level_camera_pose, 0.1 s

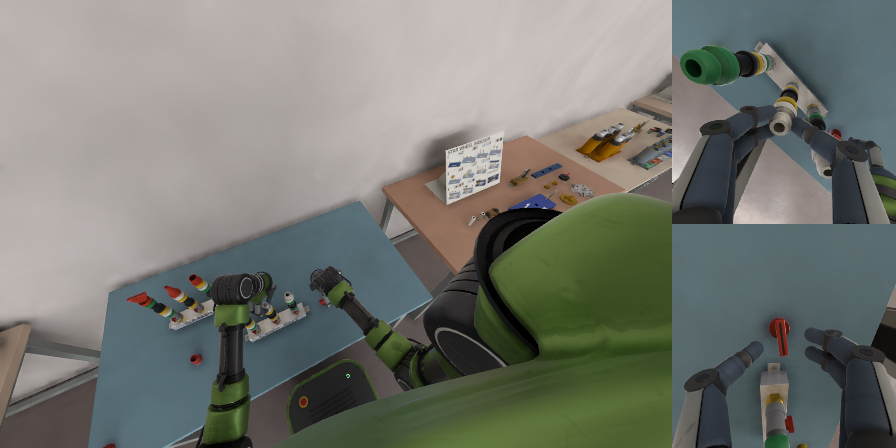R -47 910 326, 7 99 -10, 55 -13 -82, 45, tips 0 -32 145, 12 30 146, -12 30 146. L -235 764 244, -6 99 -13, 40 14 90, 13, tips 0 14 143, 12 -16 145, -12 -15 145. Base. Camera 1787, 0 79 61, 100 0 0
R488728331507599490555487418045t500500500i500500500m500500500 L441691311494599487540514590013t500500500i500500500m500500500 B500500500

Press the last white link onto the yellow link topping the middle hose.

R488728331507599490555487418041t500503500i500496500m500496500 L441691311495599487540514590000t500472484i500525489m500524489
